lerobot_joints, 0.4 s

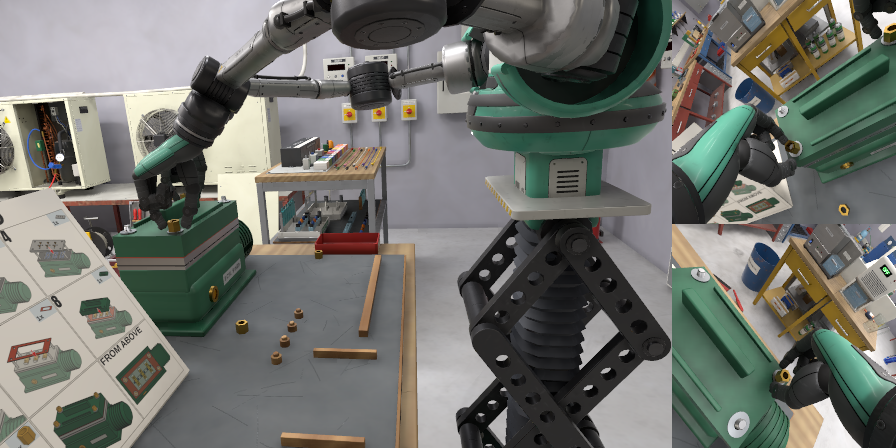R joints 82 15 -78 60 61 -60 26, 652 -13 198, 0 -1 -100, 93 37 0, 12, tips 17 28 125, 15 66 126, 6 44 74, -10 40 66, -21 39 59. L joints 105 48 -111 98 63 -57 64, 575 192 198, 0 0 -100, -100 -5 0, 12, tips 14 -28 124, 15 -66 125, 6 -44 75, -10 -40 66, -21 -39 59. Torso joints 360. Base. Camera 214 851 374, 16 -95 -27, -99 -15 -6
{"right_j1.pos": 81.7, "right_j2.pos": 15.3, "right_j3.pos": -77.8, "right_j4.pos": 60.4, "right_j5.pos": 61.2, "right_j6.pos": -59.8, "right_j7.pos": 25.9, "right_grip.pos": 13, "right_thumb_x.pos": 16.6, "right_thumb_y.pos": 28.1, "right_thumb_z.pos": 124.5, "right_index_x.pos": 15.2, "right_index_y.pos": 66.4, "right_index_z.pos": 125.6, "right_middle_x.pos": 6.2, "right_middle_y.pos": 43.8, "right_middle_z.pos": 74.0, "right_ring_x.pos": -9.6, "right_ring_y.pos": 40.0, "right_ring_z.pos": 65.6, "right_little_x.pos": -21.5, "right_little_y.pos": 39.4, "right_little_z.pos": 59.2, "left_j1.pos": 104.6, "left_j2.pos": 47.6, "left_j3.pos": -111.4, "left_j4.pos": 97.7, "left_j5.pos": 63.3, "left_j6.pos": -56.9, "left_j7.pos": 64.4, "left_grip.pos": 12, "left_thumb_x.pos": 13.7, "left_thumb_y.pos": -28.1, "left_thumb_z.pos": 123.7, "left_index_x.pos": 14.9, "left_index_y.pos": -66.2, "left_index_z.pos": 125.2, "left_middle_x.pos": 5.8, "left_middle_y.pos": -43.7, "left_middle_z.pos": 74.6, "left_ring_x.pos": -9.7, "left_ring_y.pos": -40.2, "left_ring_z.pos": 65.8, "left_little_x.pos": -21.4, "left_little_y.pos": -39.3, "left_little_z.pos": 59.4, "t1.pos": 360.0, "forward.pos": 0.0, "left.pos": 0.0, "turn_left.pos": 0.0}

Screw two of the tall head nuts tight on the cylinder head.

{"right_j1.pos": 81.8, "right_j2.pos": 14.6, "right_j3.pos": -77.4, "right_j4.pos": 58.4, "right_j5.pos": 61.9, "right_j6.pos": -59.4, "right_j7.pos": 24.4, "right_grip.pos": 13, "right_thumb_x.pos": 15.4, "right_thumb_y.pos": 27.3, "right_thumb_z.pos": 124.5, "right_index_x.pos": 14.8, "right_index_y.pos": 65.5, "right_index_z.pos": 124.8, "right_middle_x.pos": 6.1, "right_middle_y.pos": 43.9, "right_middle_z.pos": 73.6, "right_ring_x.pos": -9.6, "right_ring_y.pos": 40.0, "right_ring_z.pos": 65.7, "right_little_x.pos": -21.1, "right_little_y.pos": 39.7, "right_little_z.pos": 58.4, "left_j1.pos": 104.1, "left_j2.pos": 46.2, "left_j3.pos": -111.2, "left_j4.pos": 96.3, "left_j5.pos": 63.6, "left_j6.pos": -56.9, "left_j7.pos": 64.3, "left_grip.pos": 13, "left_thumb_x.pos": 15.0, "left_thumb_y.pos": -27.4, "left_thumb_z.pos": 124.1, "left_index_x.pos": 15.0, "left_index_y.pos": -65.5, "left_index_z.pos": 124.8, "left_middle_x.pos": 5.7, "left_middle_y.pos": -43.7, "left_middle_z.pos": 74.7, "left_ring_x.pos": -9.8, "left_ring_y.pos": -40.2, "left_ring_z.pos": 65.4, "left_little_x.pos": -21.1, "left_little_y.pos": -38.6, "left_little_z.pos": 58.7, "t1.pos": 360.1, "forward.pos": -0.2, "left.pos": -0.6, "turn_left.pos": 0.0}
